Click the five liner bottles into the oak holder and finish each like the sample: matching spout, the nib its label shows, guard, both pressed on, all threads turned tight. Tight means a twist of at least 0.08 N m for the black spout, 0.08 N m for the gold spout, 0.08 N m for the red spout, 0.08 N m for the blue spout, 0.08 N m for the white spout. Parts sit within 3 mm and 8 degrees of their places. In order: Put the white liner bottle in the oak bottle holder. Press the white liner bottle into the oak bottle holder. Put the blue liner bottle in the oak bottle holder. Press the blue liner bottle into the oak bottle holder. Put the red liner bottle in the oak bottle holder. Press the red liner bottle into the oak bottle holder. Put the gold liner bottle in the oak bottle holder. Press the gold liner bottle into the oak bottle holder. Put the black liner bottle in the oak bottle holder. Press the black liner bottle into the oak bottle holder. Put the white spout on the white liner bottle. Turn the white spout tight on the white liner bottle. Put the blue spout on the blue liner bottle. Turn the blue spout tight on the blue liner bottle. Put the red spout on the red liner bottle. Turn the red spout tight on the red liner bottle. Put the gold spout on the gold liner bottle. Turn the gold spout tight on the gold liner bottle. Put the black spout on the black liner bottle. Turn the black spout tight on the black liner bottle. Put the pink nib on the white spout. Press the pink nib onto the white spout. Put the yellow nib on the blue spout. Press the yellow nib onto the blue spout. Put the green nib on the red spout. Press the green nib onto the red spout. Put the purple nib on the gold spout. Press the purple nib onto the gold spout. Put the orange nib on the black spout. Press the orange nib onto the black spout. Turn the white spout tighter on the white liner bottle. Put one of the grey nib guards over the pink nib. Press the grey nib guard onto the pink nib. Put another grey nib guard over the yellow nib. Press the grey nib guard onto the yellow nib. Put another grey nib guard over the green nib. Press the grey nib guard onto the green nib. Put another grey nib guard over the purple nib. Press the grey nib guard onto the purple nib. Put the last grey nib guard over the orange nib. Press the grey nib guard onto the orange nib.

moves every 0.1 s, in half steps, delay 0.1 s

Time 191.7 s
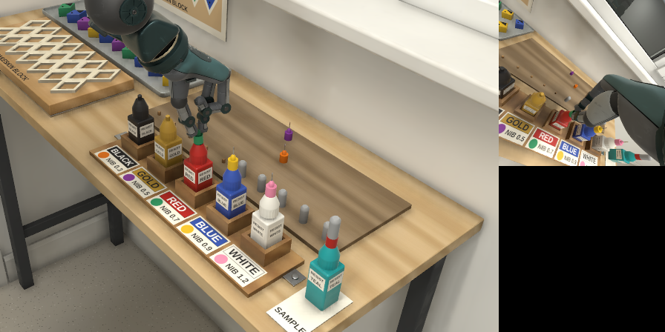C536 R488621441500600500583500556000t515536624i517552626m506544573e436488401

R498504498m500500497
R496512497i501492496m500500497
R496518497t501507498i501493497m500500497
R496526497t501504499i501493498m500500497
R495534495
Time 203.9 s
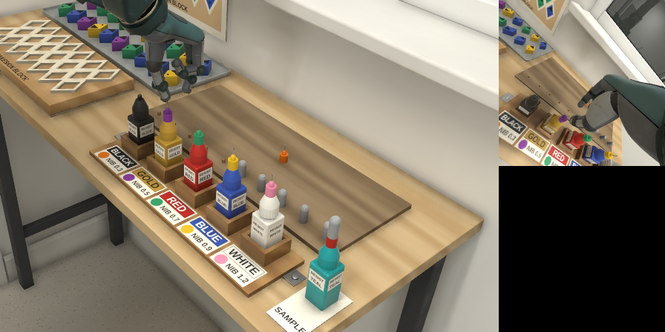C536 R482615456500600500575500566012t515528624i515566625m506543574e430486407

R591538516500510500500
R601544517500510500500
R604548518500510500500
R605550516500510498500
R599552515500508498500
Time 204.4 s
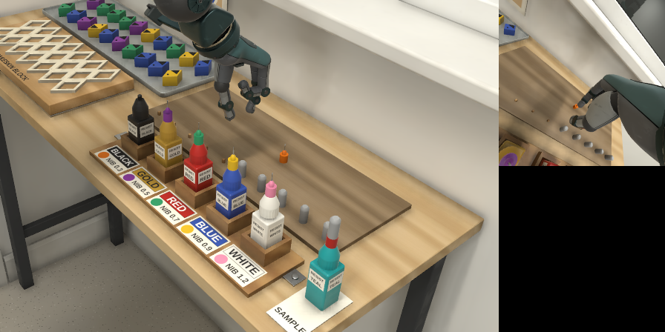C536 R508627461499600500581501559011t515528624i515566625m506543574e444504410

R587550513500506498500
R563546510500504498500
R540540504502504498500
R520524501
hold
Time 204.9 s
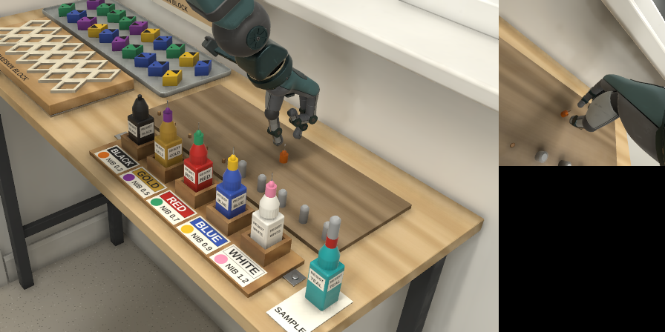C536 R523638463500600500583500555011t515528624i515566625m506543574e451521411

hold
hold
R495520505500498500500
R492538511
R492546511500498500500
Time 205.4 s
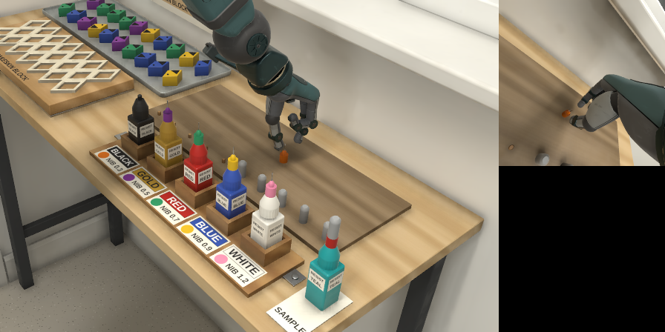C536 R522642464500600500583500556011t515528624i515566625m506543574e451524412

R495540505t500505500i500495500
R498524502
R500510500t500505500i500494500
Rt500505500i501494500
Rt500504500i501494500
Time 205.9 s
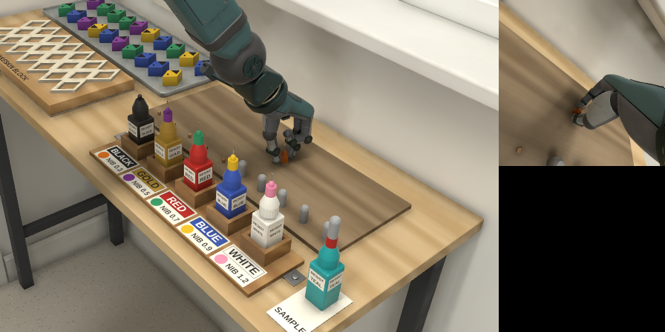C536 R521648465500600500583500556004t515533625i515560626m506543574e452529413

Rt500501499i500497499
Rt501505498i501494498m500500499
R498498500t501508497i501492497m500500497
R482486501500498500500
R461472502500494500500t501509498m500500497
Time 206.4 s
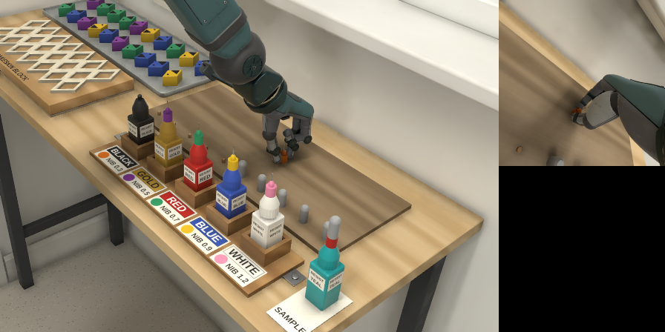C536 R520647465500600500582500557002t515534624i516558626m506544572e451527413

R433460504500492500500t501508498i501492497m500500497
R406450506500490500500m500500497
R390444507500486500500m500500497
R383442508500484502500
R381442508500484502500m500500497
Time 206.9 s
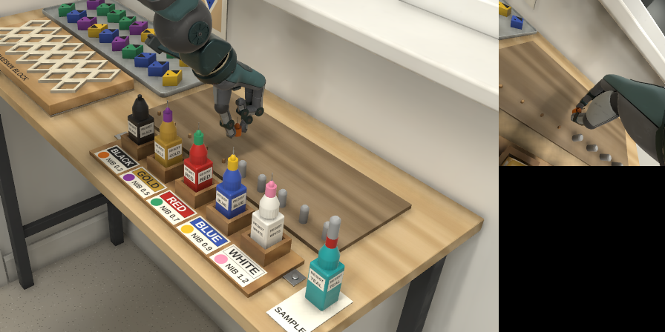C536 R496634467501600500576499565002t515534624i516558625m506544568e441506415

R381444510500484502500
R385446511500482502500
R393452510498482502500m500500497
R414466507500486502500
R436482506500490502500
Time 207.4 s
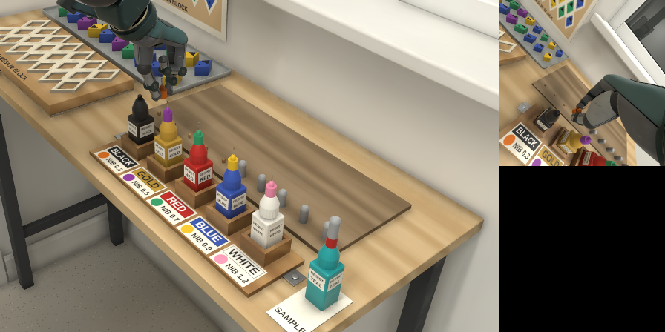C536 R468621468501600500565500576002t515534624i516558625m507544564e426489415

R465494507m500501499
hold
R496500501
hold
hold
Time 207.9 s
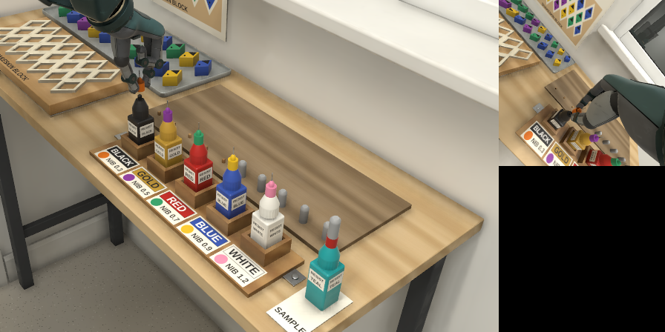C536 R463620469500600500564500577002t515534624i516558625m507545563e424488415

R497502504500498500500
R495504505
R495508503
R498512500
R500512500
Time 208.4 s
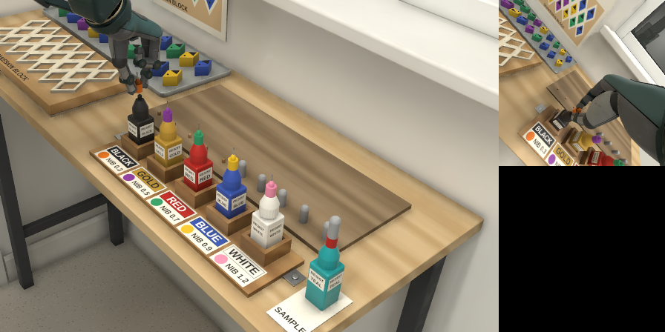C536 R462622470500600500563500578002t515534624i516558625m507545563e424489416

R500512500
R500510500
R500510498
R500508498
hold
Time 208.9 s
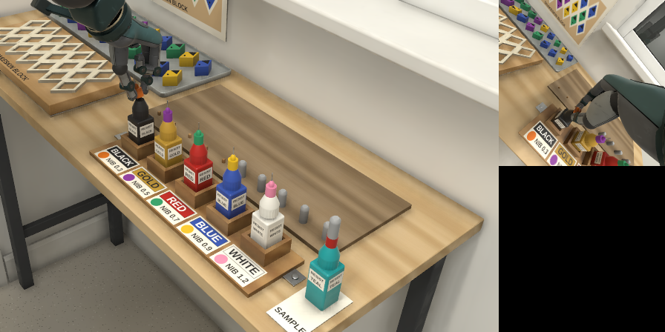C536 R463624470500600500563500578002t515534624i516558625m507545563e425491417

hold
hold
Rt501504499i500496499
R498502500t501500500i500499500
Rt500498500i500502500
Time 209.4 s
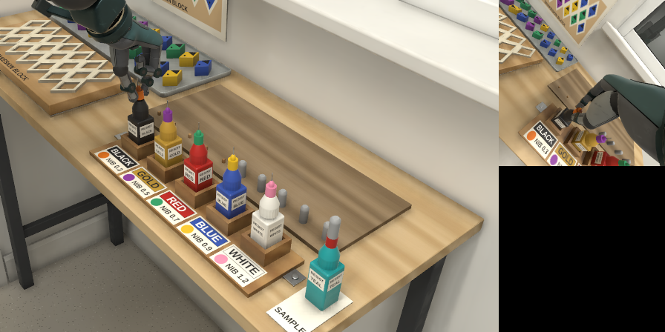C536 R462624470500600500563500578003t514534624i516559626m507545563e425491418

R500500500t500496500i500503500
Rt500497500
R500496500
R500486498t501500500i500501500m500500502
R500478498t501500500m500499507
